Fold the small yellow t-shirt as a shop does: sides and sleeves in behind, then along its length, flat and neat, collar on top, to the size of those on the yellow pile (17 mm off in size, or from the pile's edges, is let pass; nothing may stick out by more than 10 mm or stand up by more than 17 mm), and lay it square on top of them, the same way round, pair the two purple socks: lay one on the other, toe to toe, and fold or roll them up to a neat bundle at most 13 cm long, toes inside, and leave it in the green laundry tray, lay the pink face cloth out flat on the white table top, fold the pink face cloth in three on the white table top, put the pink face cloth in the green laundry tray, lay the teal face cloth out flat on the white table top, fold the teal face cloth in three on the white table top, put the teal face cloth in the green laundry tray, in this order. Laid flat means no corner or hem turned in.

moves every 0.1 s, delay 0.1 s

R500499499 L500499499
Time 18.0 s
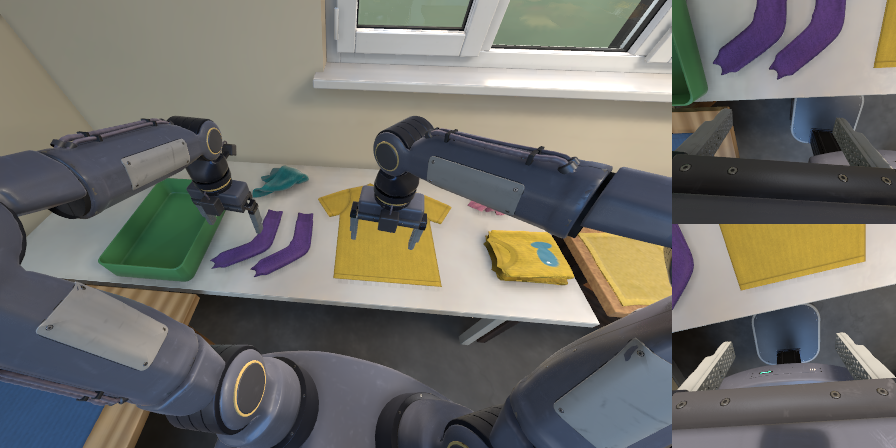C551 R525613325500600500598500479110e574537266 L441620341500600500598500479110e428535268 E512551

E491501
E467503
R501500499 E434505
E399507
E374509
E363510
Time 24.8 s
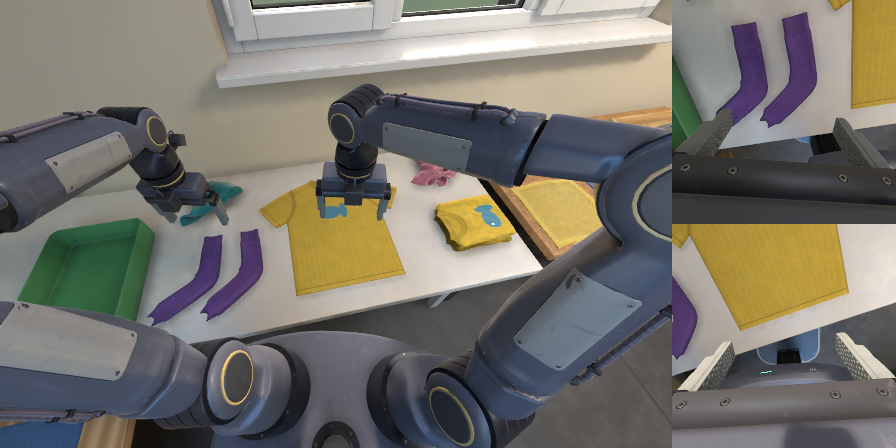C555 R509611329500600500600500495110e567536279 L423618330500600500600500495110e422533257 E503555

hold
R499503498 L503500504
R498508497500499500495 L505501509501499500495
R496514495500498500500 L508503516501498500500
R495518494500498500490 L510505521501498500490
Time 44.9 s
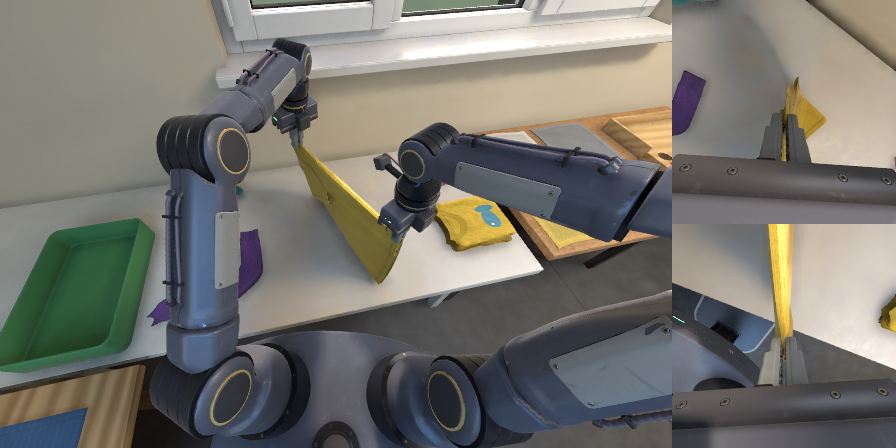C555 R535618320500600501576500565004e579534261 L472618397492599510576500565004e456558316 E503555

R522477508500488499500 L490476477500488500500
R520478509500488499500 L490478476500488500500
R519479509500488499500 L490479475500488500500
R518481509500488500500 L491481475499488500500
R517483509500488500500 L492483474499488500500
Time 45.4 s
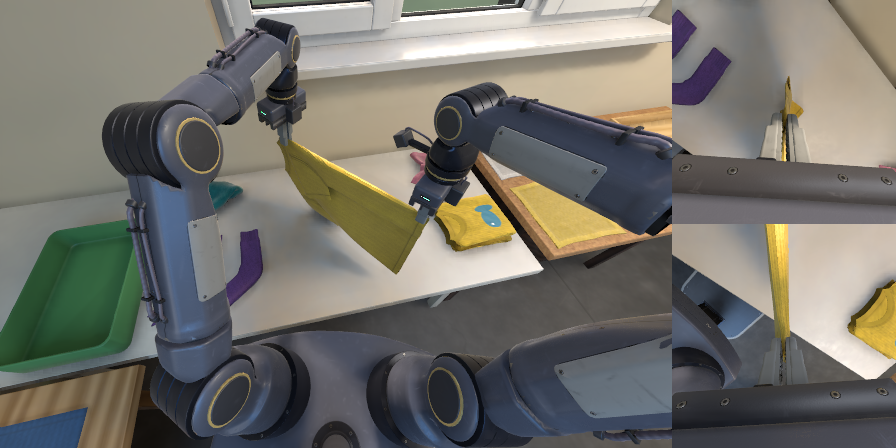C555 R546607325500600501560499580003e581534256 L467607385490599508560499580004e452547306 E503555

R516485510500488500500 L493485474500488500500
R515486510500487499500 L494485473500488500500
R515486512500487499500 L495485472500487500500
R515486514500487500500 L494486471500486500500
R513488514500487500500 L495488470500487500500
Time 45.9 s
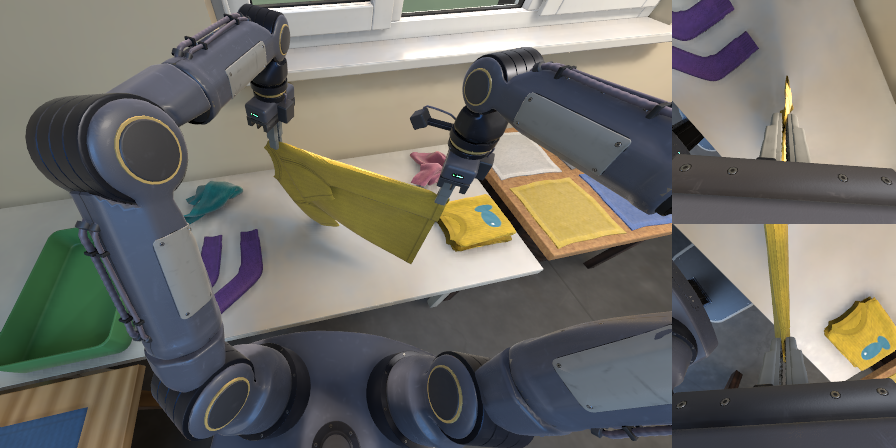C555 R554599331500600500541500591003e581534257 L464599372489599506540499592004e448540294 E503555

R512489514500486500500 L496488469499487500500
R510490514501486499500 L497490469499487501500
R509492514501487499500 L498492469500487501500
R507494514500487500500 L499494469500487500500
R506495513500487500500 L499495469500486500500
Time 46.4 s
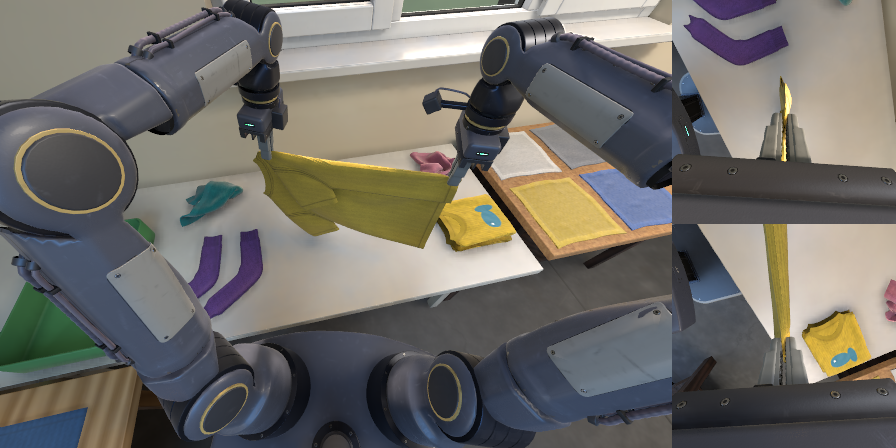C555 R560594339500600501518499598003e582535262 L462594356487599503517499598004e444534282 E503555

R504496513500487500500 L500497470500487500500
R503497513500487500500 L501497469500487500500
R502498513500487500500 L502497469499487500500
R501498514501487500500e504506515 L503497469499487500500
R500498513501488500500 L504498472500488500500
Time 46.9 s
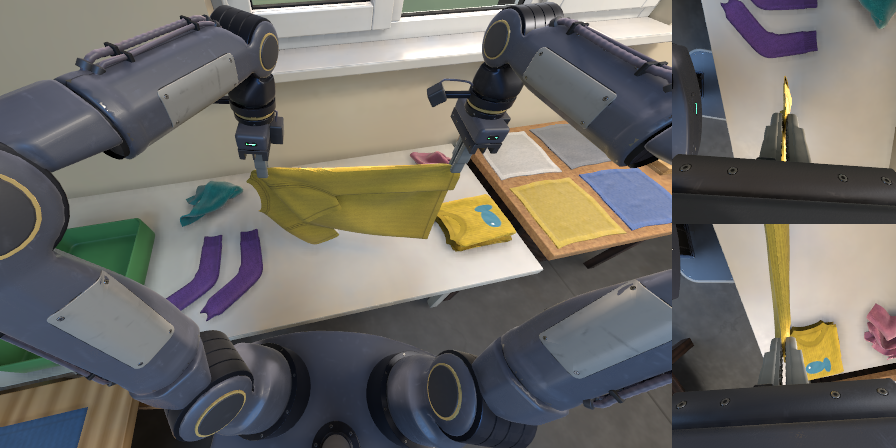C555 R562593346500600500494500600003e583537270 L463593341487599499493500600004e438531271 E503555

R499498511501490499500 L504499475500490500500
R499499507500493499500 L503499481500493500500
R499499505500495500500 L502499486500495500500
R499500502500497500500 L501499492500497500500
L500499496
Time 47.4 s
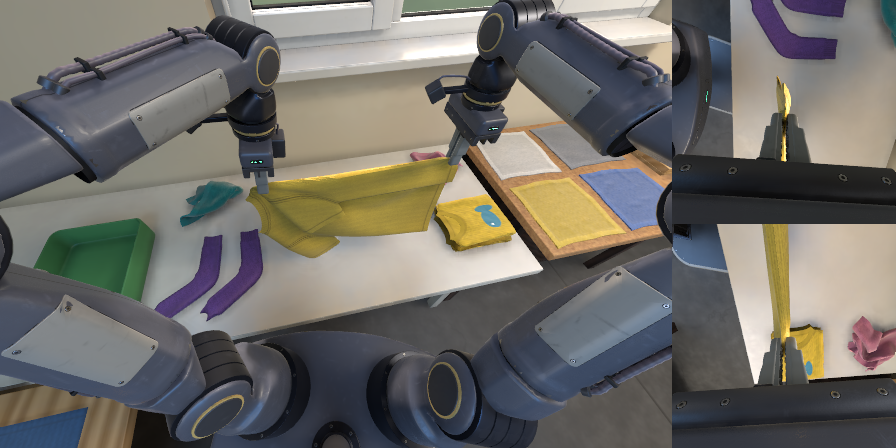C555 R562593351500600500480500598003e583540276 L465593331487599498479499598004e433531264 E503555

hold
hold
hold
hold
hold
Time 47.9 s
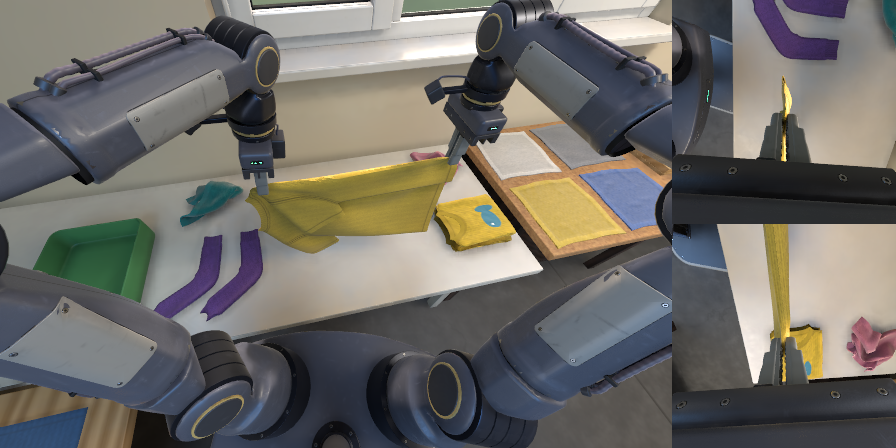C555 R562593351501600500479500598003e583540276 L465593331487599498479499598004e433531264 E503555

L499500499
hold
hold
hold
hold
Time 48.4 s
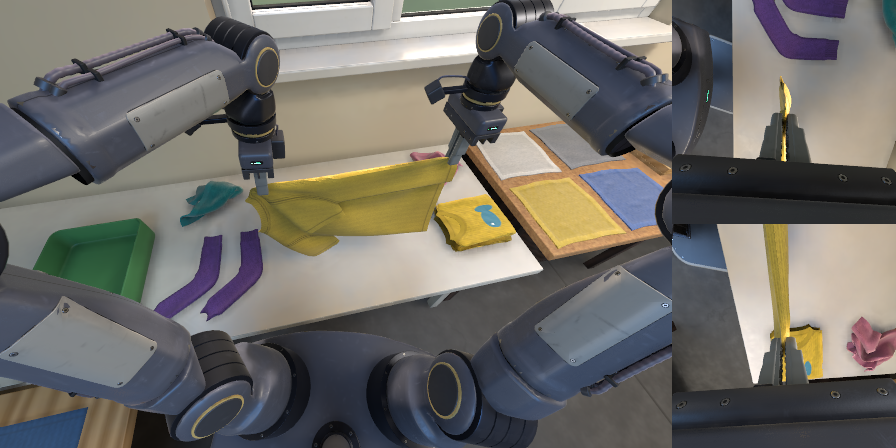C555 R562593351501600500479500598003e583540276 L465593331487599498479499598004e433531264 E503555

L500500499
R499502500 L500502500
R499505501 L499505501
R499509503 L498509503
R499512504 L498512504
R499514506 L498515506
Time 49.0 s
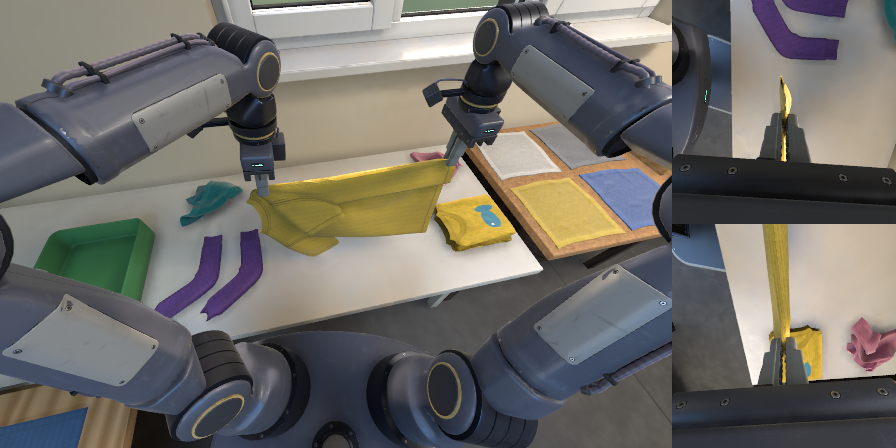C555 R561595352501600501479500598003e583540277 L465595332487599498479499598004e434531265 E503555

R498516508 L498516508
R498516510 L498515509
R497515511 L497515510
R497513511 L497514512
R497513512 L497513513
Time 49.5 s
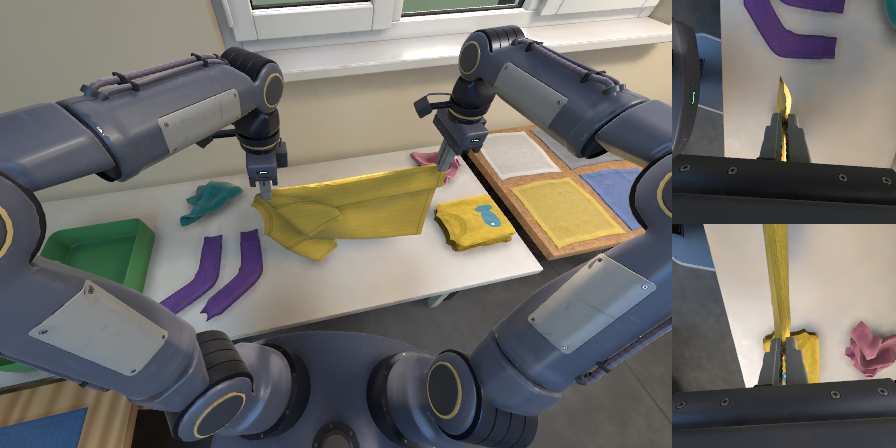C555 R560603357501600500479500598003e583543282 L463603336487599498479500598004e436531268 E503555

R497513514 L496513514
R496513515 L496513514
R496511515 L496512514
R496512514 L496512514
R497512514 L496512514
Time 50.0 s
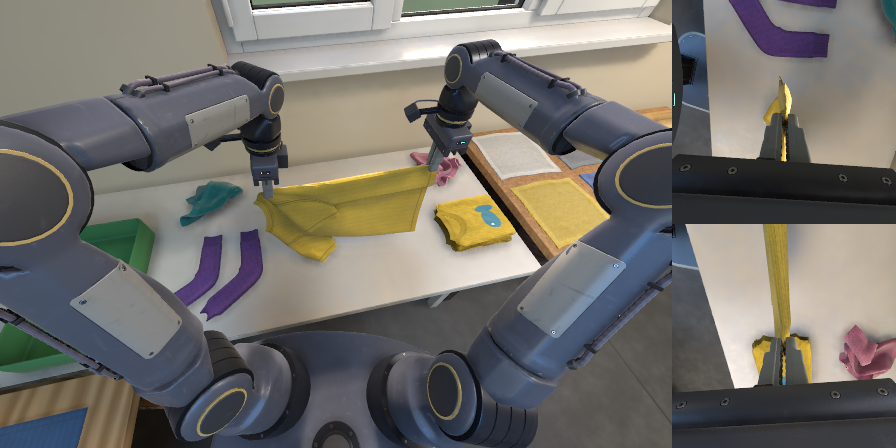C555 R559610365501600500479500598003e582547290 L462611344487599498479500598004e440532275 E503555

R497512514 L496512515
R497512514 L496512514
R496512514 L497512514
R496513514 L497513514
R497512514 L497513513
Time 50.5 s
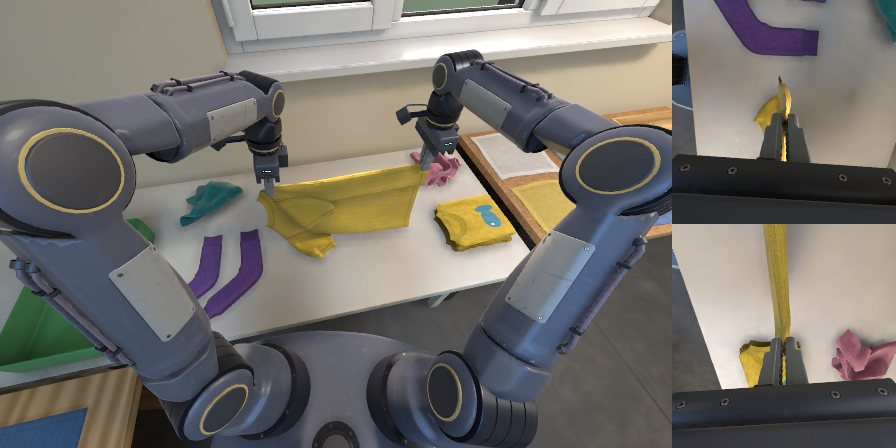C555 R557617373501600500479500598003e580552298 L460617352487599498479500598004e444534282 E503555

R497513513 L496513513
R497513513 L496513513
R497513513 L497513514
R497513513 L497513513
R497513513 L497513513
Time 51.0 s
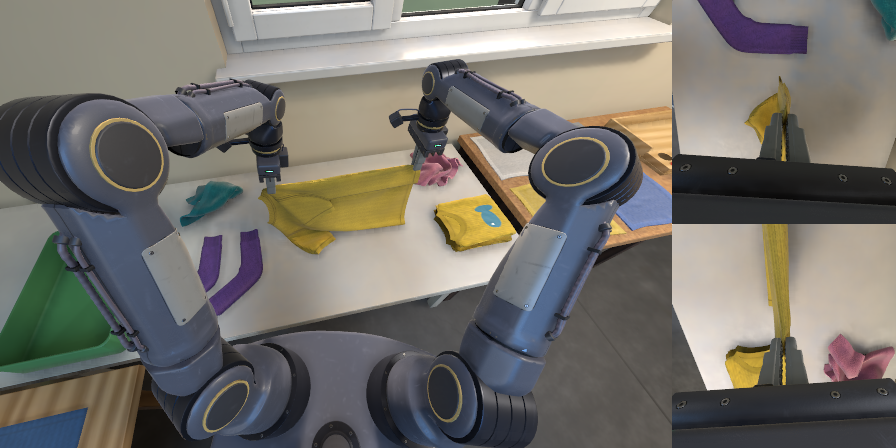C555 R555624380501600500479500598003e578558305 L458625359487599498479500598004e447537290 E503555

R497512513 L496513513
R496513514 L496513513
R496513513 L496513513
R497513513 L497513513
R497512513 L497513513
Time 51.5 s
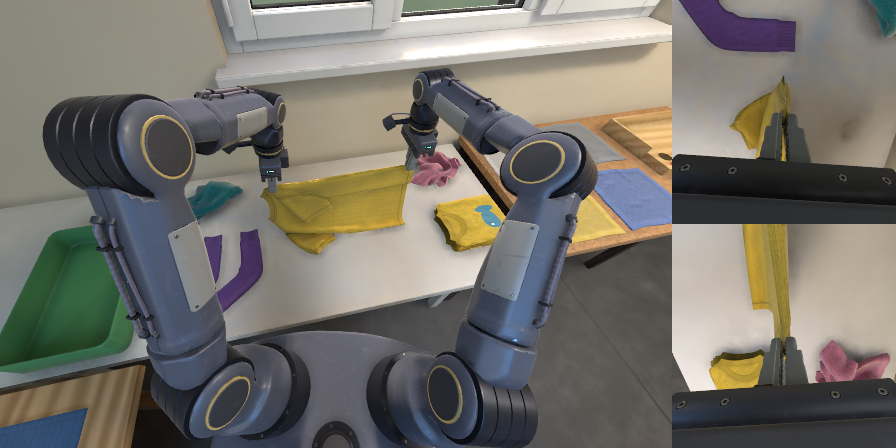C555 R554631388501600500479500598003e575564312 L457632367487599498479500598004e449542297 E503555

R497511512 L497511512
R498510510 L497509510
R499507507 L498507507
R499505504 L499505505
R499502502 L499502502
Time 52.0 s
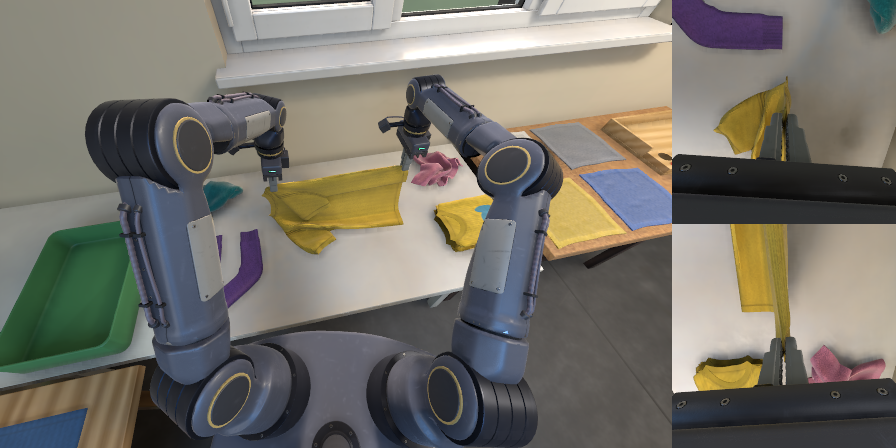C555 R553637394501600500479500598003e571571317 L455638373487599498479500598004e451546304 E503555

L499500500
hold
hold
hold
hold
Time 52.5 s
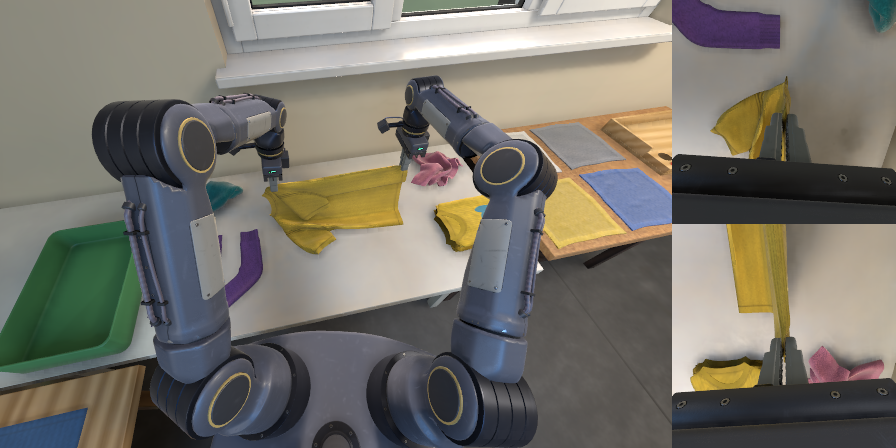C555 R552638395501600500479500598003e571572318 L455639374487599498479499598004e451547305 E503555

hold
hold
hold
hold
hold
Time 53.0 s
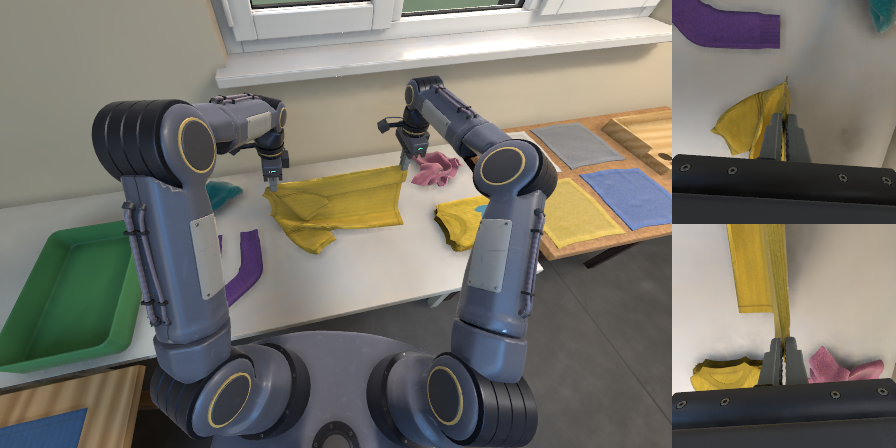C555 R552638395501600500479500598003e571572318 L455639374487599498479499598004e451547304 E503555

hold
hold
hold
L499499502
R499499499500501500500 L498499505500501500500
R499499500500503500500 L497500509500503500500
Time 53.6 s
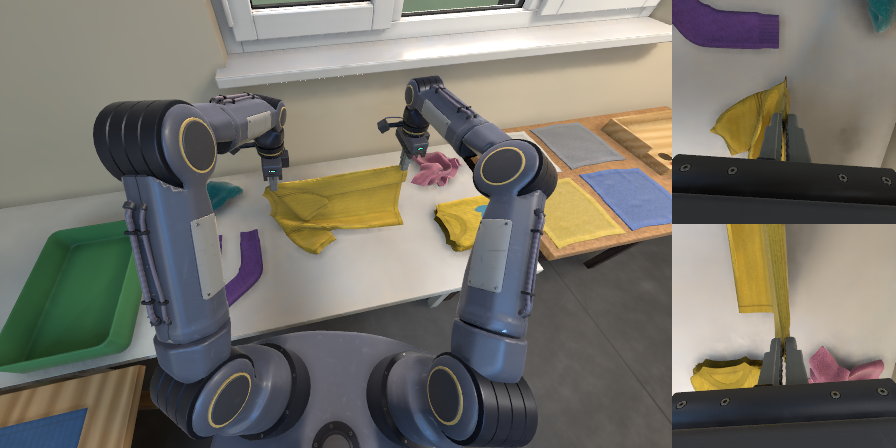C555 R552638395501600500479500598003e571572318 L455638375487599498479499598004e451547305 E503555

R499499500500504500500 L497500513500504500500
R499499500500504500500 L497499514500504500500
R499499499500504500500 L497499514500504500500
R499499499501503500500 L497499511500504500500
R499500499501502500500 L498499507
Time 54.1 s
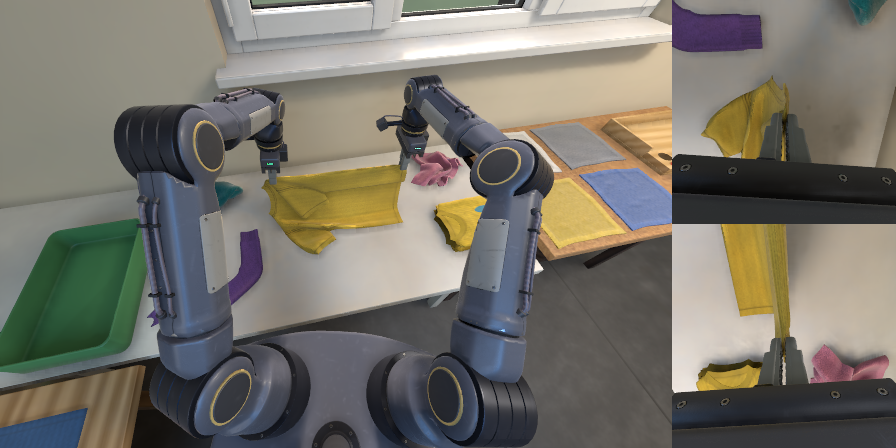C555 R552638395501600500486500599003e570572319 L453639382487599498486500599004e451551309 E503555

R500500497501501500500 L499500501502501500500
R501501494502501501500 L500501496503501500500
R502501490504500501500 L500501491504500501500
R502503488506500501500 L501503488506500501500
R502505486507500501500 L502505485507500501500
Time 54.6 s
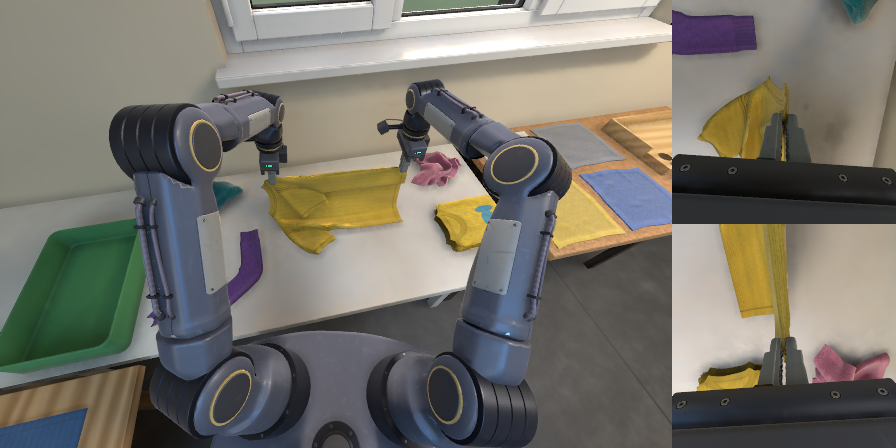C555 R552639393500600505488495599004e573569316 L453639381487599503487495599004e451550308 E503555

R501506485508500501500 L502506484507500501500e495488485
R501507485508500501500 L502507485507500501500e496490486
R501508485507500501500 L501508487507500500500e499491488
R502510486507500501500 L501510487507500500500e503492489
R502510488507500501500 L501511487507500501500e504494491
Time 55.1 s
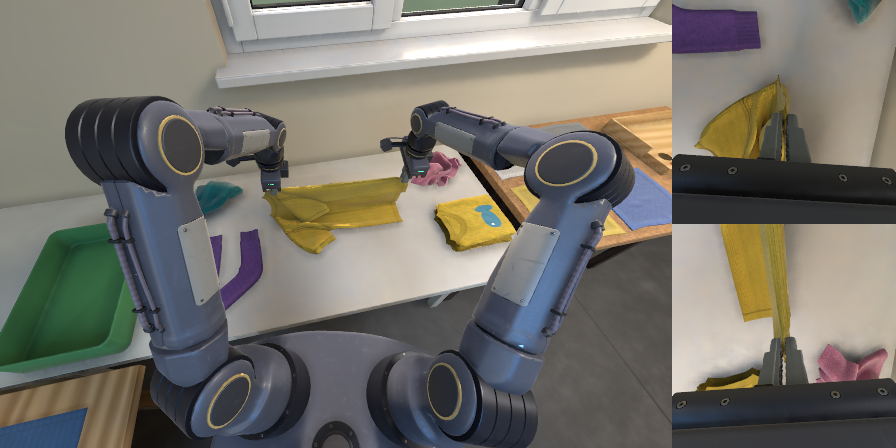C555 R553643386498598518488482598003e580560307 L454643374486598515488483598004e449544301 E503555

R501512488507500501500 L501512487507500501500
R501512488507500501500 L501512488507500501500
R501512488507500501500 L501512488507500501500
R502512488507500500500 L501512488507500501500
R502512488506500500500 L501512488507500501500
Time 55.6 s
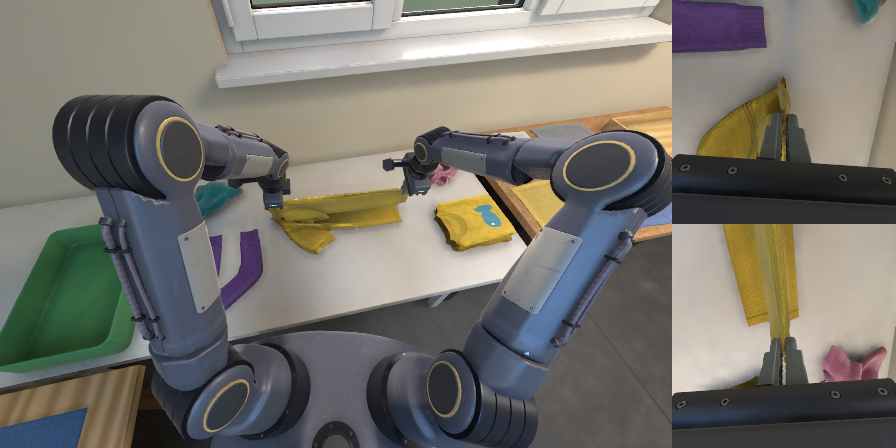C555 R553650380496595530489470595004e583555300 L455650368484595528488470595004e452541296 E503555

R501512488506500501500 L501512488506500501500
R501512488506500501500 L501512488505500501500
R501512488505500500500 L501512488505500501500
R501512489505500500500e500498498 L501512489505500501500
R501512489505500500500e498498499 L501513489505500500500
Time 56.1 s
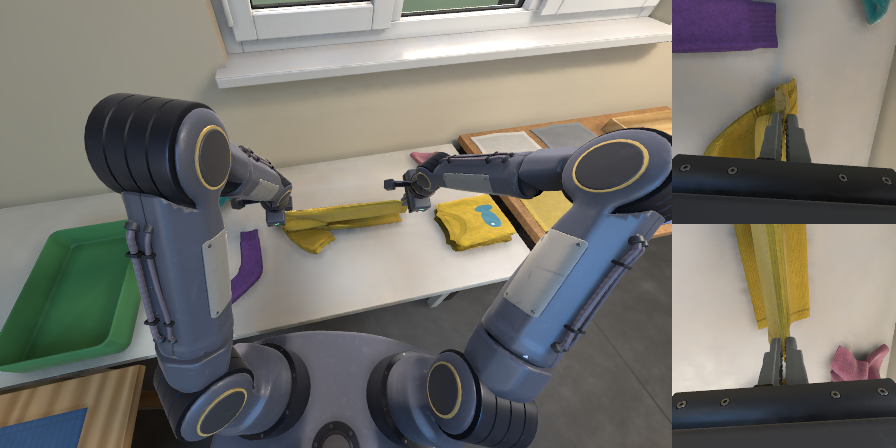C555 R554656375496592539489461591003e583552297 L456657363483591537489461591004e460540294 E503555

R502512488505500501500e493496499 L501513488505500500500
R501511489505500501500 L501512488505500501500
R501512489506500500500 L501512488505500501500
R501512489506500500500 L501512489505500501500
R500509490504500500500e472493505 L500510490504500500500
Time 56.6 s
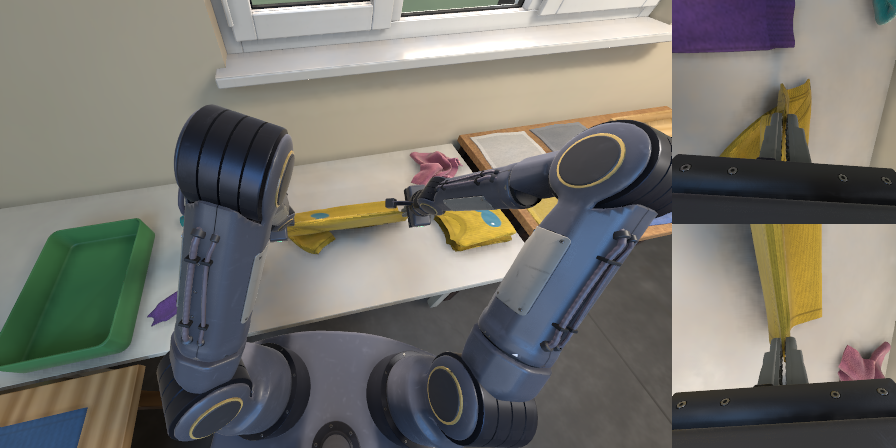C555 R555663369495588548489452587003e577550297 L456663357482588545489453588004e476543293 E503555

R500508490e490499503 L500507491503500500500
R501508490501500500500e518507502 L500506492503500501500
R502508491503500501500e536514500 L501507492503499501500
R503508491504500501500e542518499 L502509490503500500500
R501509490504500501500 L501511488503500500500
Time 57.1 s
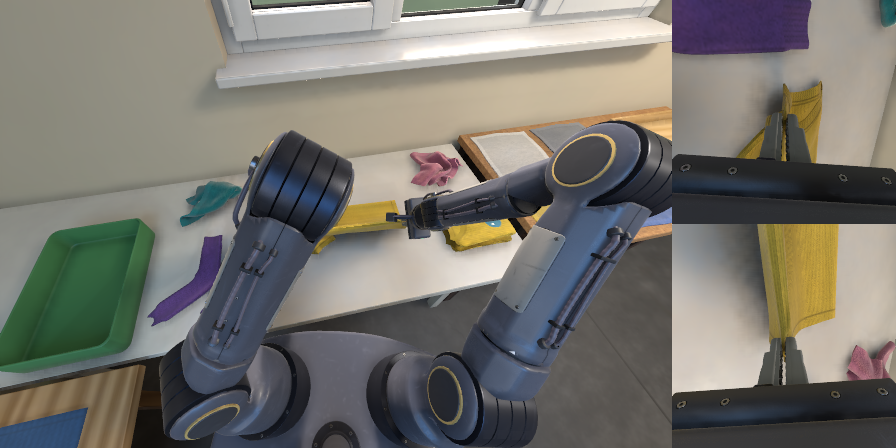C555 R556668365494585552490448585003e577550298 L457668353481585550489448585004e491550292 E503555

R500510488504500500500 L500512487504500501500
R501510488504500500500 L501511487504500501500e524519499
R502510488504500500500 L501510487503500500500
R501509487503500500500 L500510486502500500500
R500508486 L500509486
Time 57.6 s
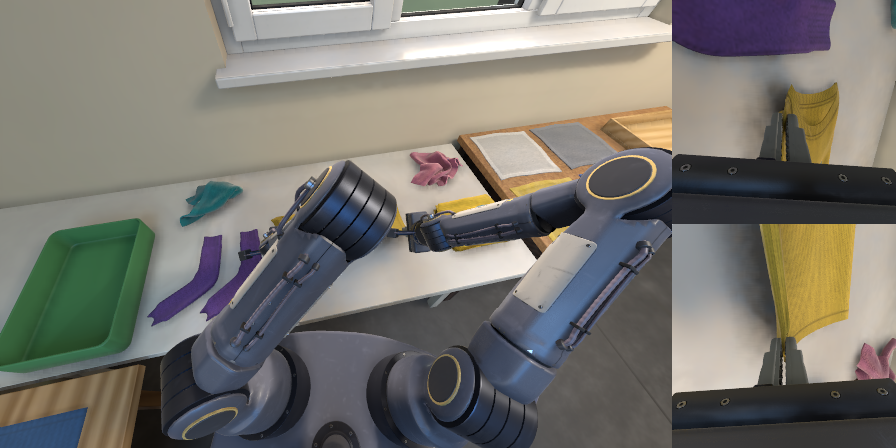C555 R556674359494582557490443581003e593560298 L457674347481582555490443582004e503559291 E503555

R501508486 L501508486
R501507487 L501507487
R501505489 L501506489
R500504491 L500504491
L499502494
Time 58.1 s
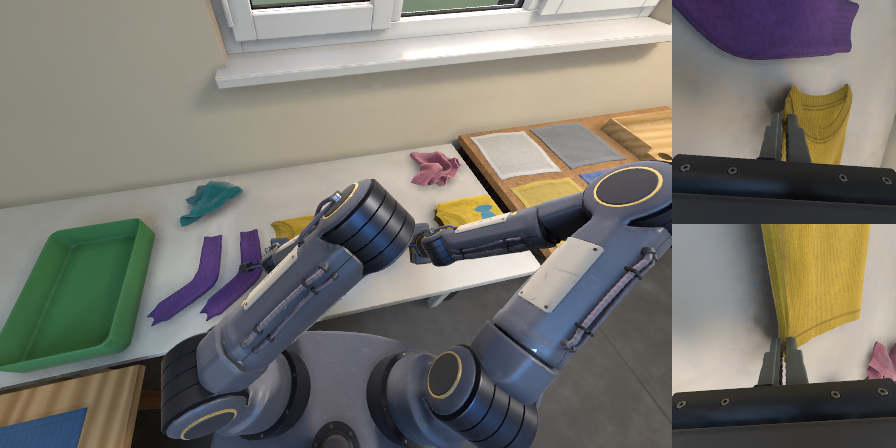C555 R557677353494582557490442581003e599565298 L458678341480581555490442581004e509565290 E503555

R499500497
L499500499
hold
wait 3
R499499500
hold
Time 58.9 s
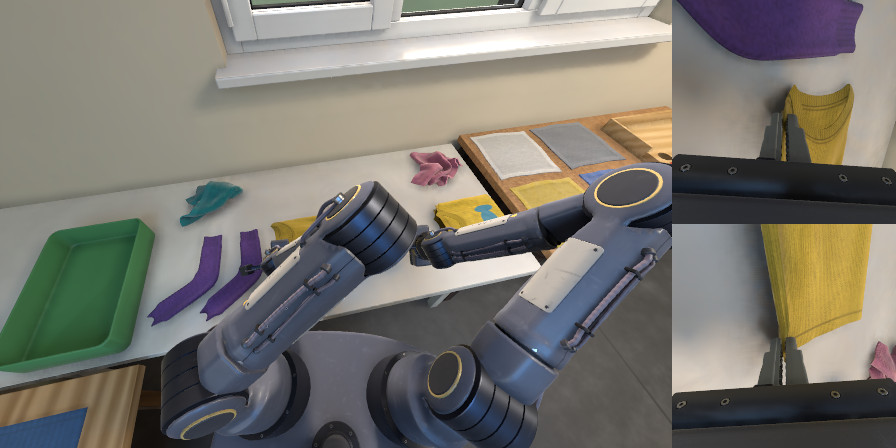C555 R557678352494582557490442581003e600565298 L458678340481581555490443581004e510566290 E503555

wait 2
L499500498
R499499499500499500500 L500500496500499500500
R499499499500498500500 L500499493500498500500
R500499499501498500500 L500499491500497500500
R500499500501497500500 L500500489500497500500
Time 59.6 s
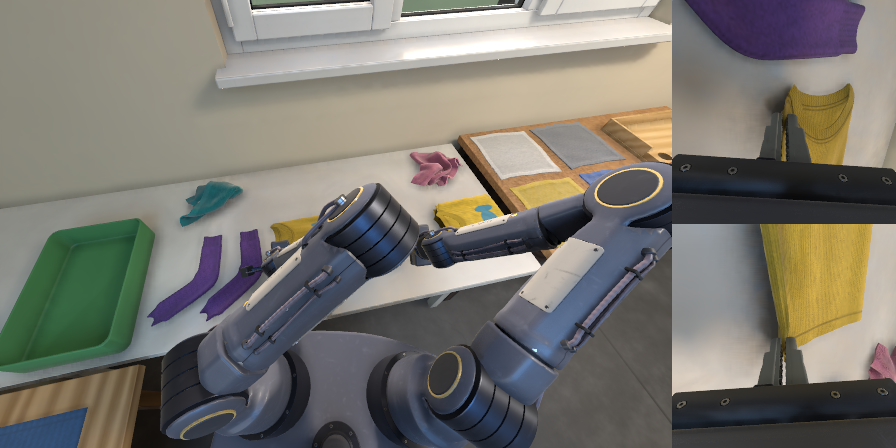C555 R557678352493582557489443581003e600565297 L458678338480581555489443581004e511566289 E503555

R499499499500497500500 L501500488500497500500
R499499499500497500500 L501499489500497500500
R499499499500497500500 L501499491
Re506503497 L500500492500498500500e500498498
R500499500500499500500 L500500494e498497500
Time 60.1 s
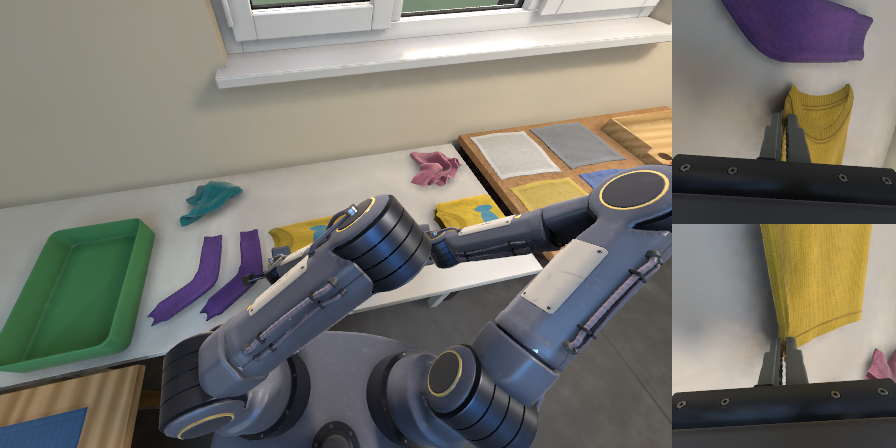C555 R557678352490582557485442580003e601565296 L459678334477581554485443581004e513566284 E503555

Le498498501
hold
R499499499
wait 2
R499497501 L499498501
R498495503 L498496504499499499500
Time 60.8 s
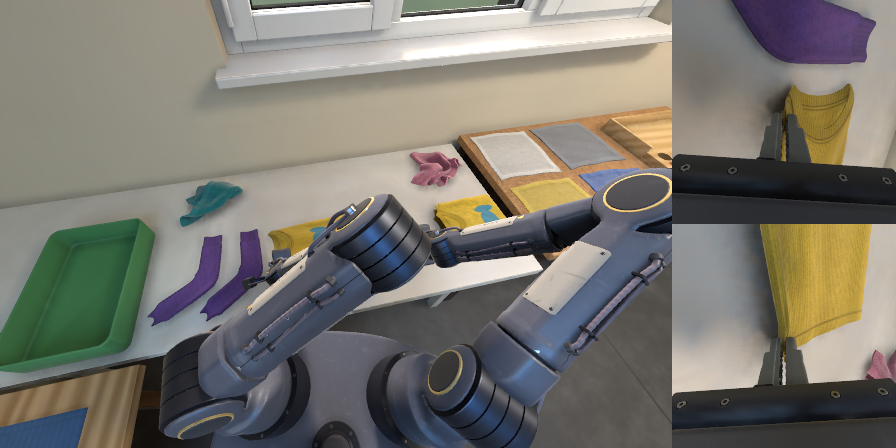C555 R557678352489582557484442580003e602566296 L459678332476581553484443580004e513565284 E503555

R498492506498500499500 L497493507
R497490509497500499500 L496491509498500499500
R497488511497500499500 L497489510497500500500
R496487512496500499500 L497487512496500499500
R496486512496500499500 L497486512496500499500
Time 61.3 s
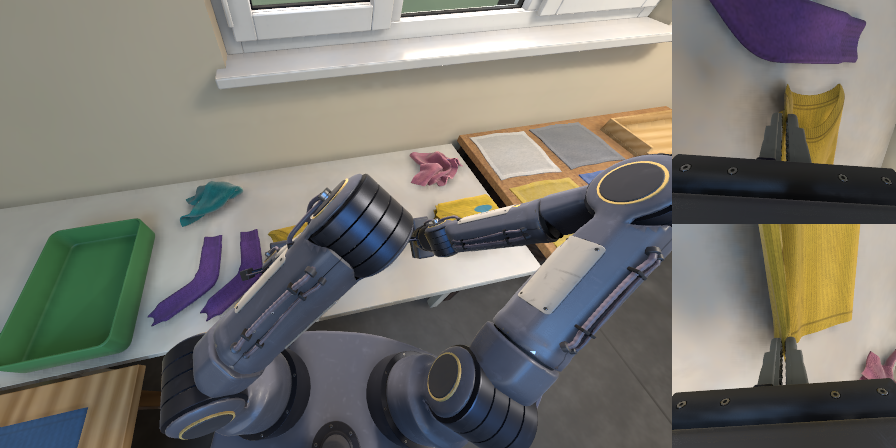C555 R556674356490584554484445582003e595560296 L459675336477583551483445582004e506558286 E503555

R496486512497500499500 L495486512497500499500
R497488510497500499500 L496488510497500500500
R497492507497500499500 L498491508498500500500
R498493506497500499500 L498492507498500500500
R498493507 L498492507497500499500
